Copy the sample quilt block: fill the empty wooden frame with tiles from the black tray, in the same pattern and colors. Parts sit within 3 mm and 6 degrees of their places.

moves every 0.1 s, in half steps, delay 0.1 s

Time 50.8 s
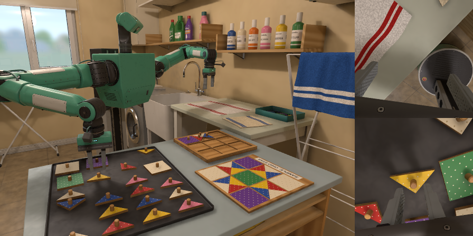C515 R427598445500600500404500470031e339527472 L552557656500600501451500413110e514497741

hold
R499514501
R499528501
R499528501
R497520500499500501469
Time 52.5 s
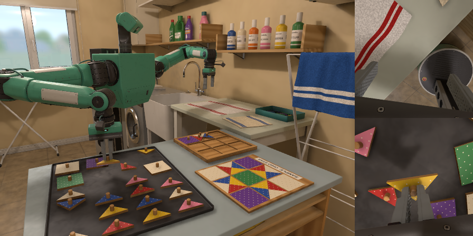C515 R437590454500600500405500469011e345525467 L552557656500600501451500413110e514497741

R599490591501494499500e605478455
R600490588501494499500e613474458
R600492588501494499500e625470463
R598496589500494500500
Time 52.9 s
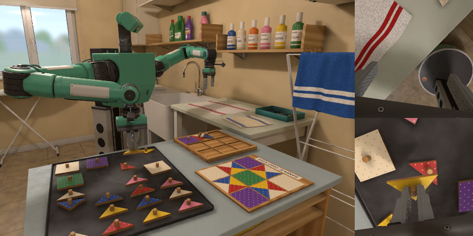C515 R457588471500600500407500464011e366521458 L552557656500600501451501413110e514497741

R599496591499494499500
R598496589500494497500
R598498587501494499500
R600500588501494499500e647488511
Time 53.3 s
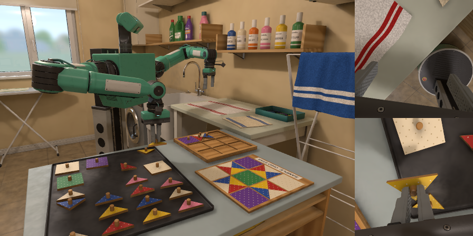C515 R478588490500600499408500460011e394517454 L552557656500600501451500413110e514497741

R600502588500494500500e645484521
R600500588499494499500
R600502588500494497500
R600504588500494497500
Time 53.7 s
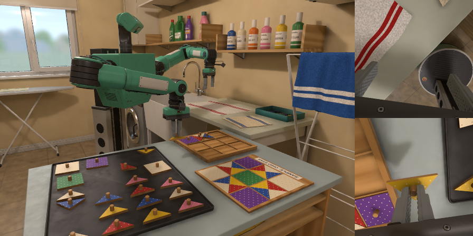C515 R500588509499600499410499456011e424514458 L552557656500600501451500413110e514498741

R598506587501494499500
R597506585501494499500e615502563
R588508577499494499500e604506566
R574510565499494499500e582508559
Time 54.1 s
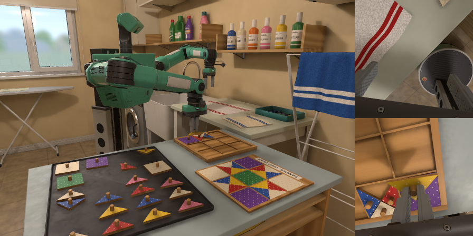C515 R521590528499600500412499453011e450515469 L552557656500600501451500413110e514498741

R554516549
R537518529500498497500
R516516512
R503514503
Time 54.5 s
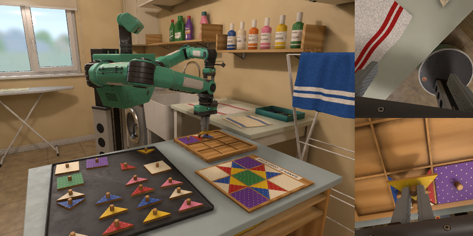C515 R533593539500600500413499450011e464518480 L552557656500600501451500413110e514498741

hold
hold
hold
hold
hold
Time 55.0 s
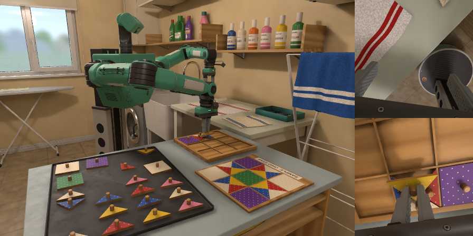C515 R534595539500600500413500450011e465519480 L552557656500600501451500413110e514498741

R496498496
hold
hold
hold
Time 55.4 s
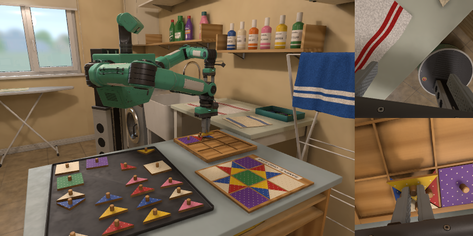C515 R534595539500600500413500450011e464519480 L552557656500600501451500413110e514498741

R497514500
R497528500
R496528498
R497516500
R497506500500498500500
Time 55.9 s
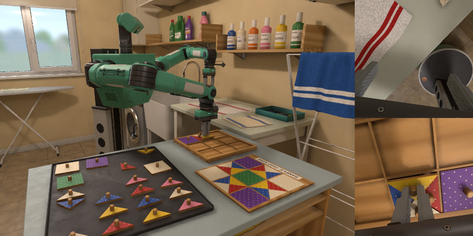C515 R534599539500600500413500450011e465521480 L552557656500600501451500413110e514498741

R497502503
R496502501
R496504501
R499506499
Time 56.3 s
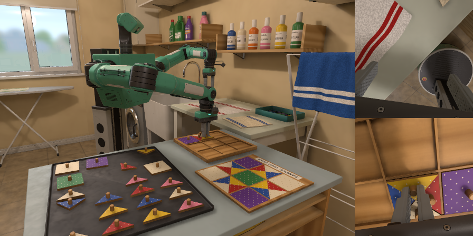C515 R534601539500600500414500449011e465522481 L552557656500600501451500413110e514498741

R499506499
hold
hold
R496500498500500500510
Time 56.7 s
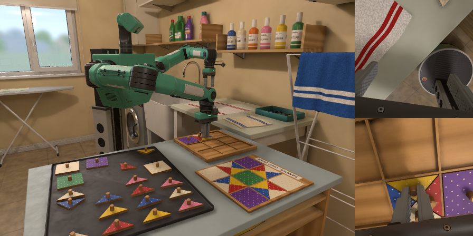C515 R534602539500600500414500449011e465523481 L552557656500600501451500413110e514498741

hold
R497500500
hold
R497488500
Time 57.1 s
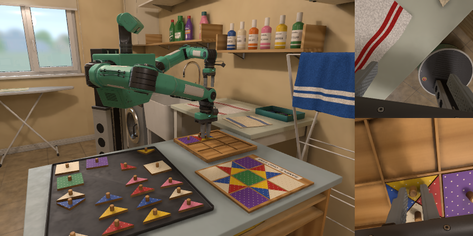C515 R534602539500600500414500449021e465523481 L552557656500600501451500413110e514498741

R497470500
R489458494500500500510
R475458484500502500500
R455466468
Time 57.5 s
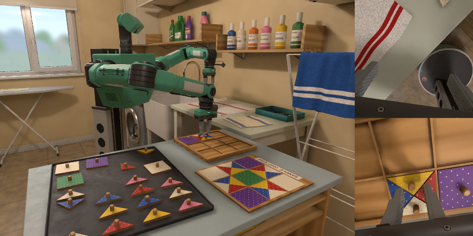C515 R533596538500600499414500449031e464520480 L552557656499600501451500413110e514498741

R433474455
R410480441500502500500
R392486433
R380492428501504501500e381492435
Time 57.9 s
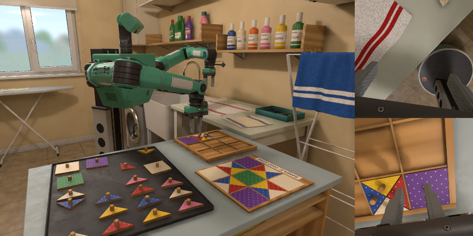C515 R518591528500600499413500451031e452517470 L552557656499600501451500413110e514498741

R377492428e370488441
R377492428501504501500
R377496430
R377496430500502500500
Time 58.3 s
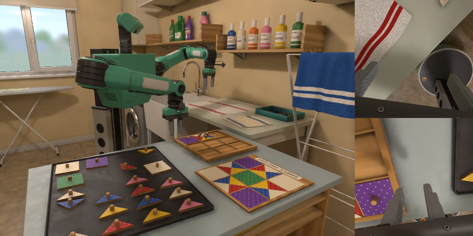C515 R493590513500600500412500453031e425515458 L552557656499600501451500413110e514498741

R375496432500502500500
R374498433501504501500e339508496
R375498435500504503500
R375498437
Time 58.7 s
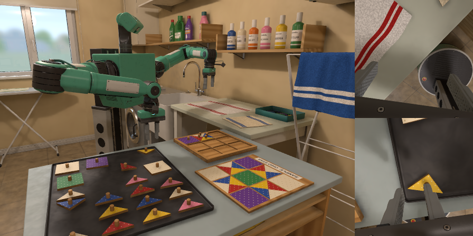C515 R467590499501600501411501455031e391517454 L552557656500600501451500413110e514498741

R373500439499502501500
R373502439500504500500
R372502440
R370504441499504501500
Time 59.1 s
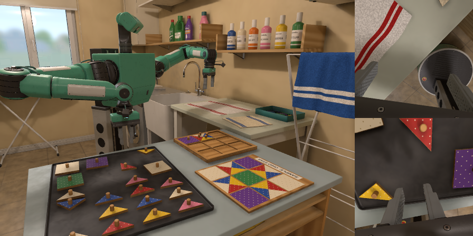C515 R442590486501600500410501457031e355523462 L552557656500600501451500413110e514497741

R372504443e364538602
R371506446e379536610
R371506446500502500500e393532617
R375508450501504501500e414522608
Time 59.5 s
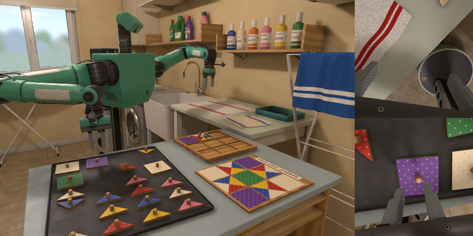C515 R415591474501600500409501458031e325531484 L552557656500600501451500413110e514497741

R389510457e435512593
R413516465499502501500e458508570
R438522475
R461524486
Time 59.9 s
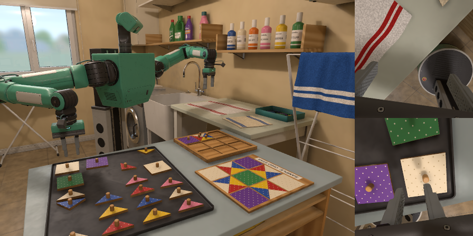C515 R394594465501600500408501460031e310535504 L552557656500600501451500413110e514497741

R481520493
R494512500
R500506500
hold
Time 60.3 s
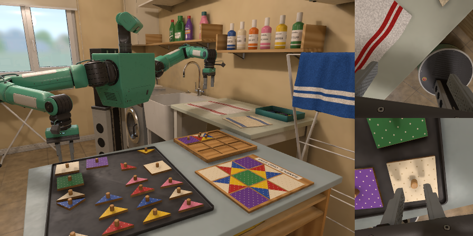C515 R391598464500600500408500460031e308534507 L552557656500600501451500413110e514497741

hold
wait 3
R500498503
hold
hold
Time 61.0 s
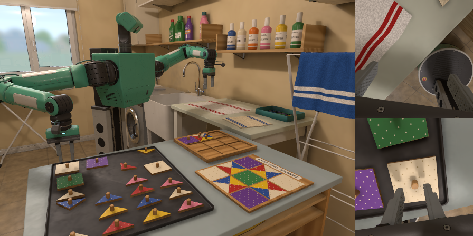C515 R391598464500600500408500460031e309534507 L552557656500600501451500413110e514497741

hold
R497514503
R494530502
R494530502
R497520500500502500469e501508499
